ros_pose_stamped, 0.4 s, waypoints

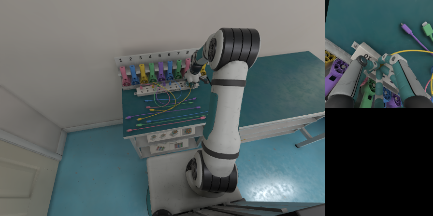R 651 -136 54, 20 -3 -98, 21 98 1, 8, tips 0 -9 140, 15 -11 145, 6 11 143, -8 13 144, -14 -9 145. Base. Head -10 56. Camera 12 174 756, 55 -10 -83, -17 -99 0
pose: {position: {x: 0.6514, y: -0.1359, z: 0.0542}, orientation: {x: 0.104, y: 0.989, z: -0.004, w: 0.103}}
gripper: {position: 0.0083}
thumb: {thumb_x: 0.0000, thumb_y: -0.0090, thumb_z: 0.1404}
index: {index_x: 0.0153, index_y: -0.0108, index_z: 0.1450}
middle: {middle_x: 0.0060, middle_y: 0.0105, middle_z: 0.1429}
ring: {ring_x: -0.0082, ring_y: 0.0129, ring_z: 0.1442}
little: {little_x: -0.0137, little_y: -0.0092, little_z: 0.1451}
base: {forward: 0.0000, left: 0.0000, turn_left: 0.000}
head: {pan: -0.172, tilt: 0.973}

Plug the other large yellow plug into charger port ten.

pose: {position: {x: 0.6490, y: -0.1358, z: 0.0557}, orientation: {x: 0.081, y: 0.989, z: -0.008, w: 0.121}}
gripper: {position: 0.0005}
thumb: {thumb_x: 0.0000, thumb_y: -0.0074, thumb_z: 0.1396}
index: {index_x: -0.0003, index_y: 0.0004, index_z: 0.1351}
middle: {middle_x: 0.0001, middle_y: -0.0004, middle_z: 0.1354}
ring: {ring_x: 0.0001, ring_y: -0.0006, ring_z: 0.1351}
little: {little_x: 0.0012, little_y: 0.0005, little_z: 0.1352}
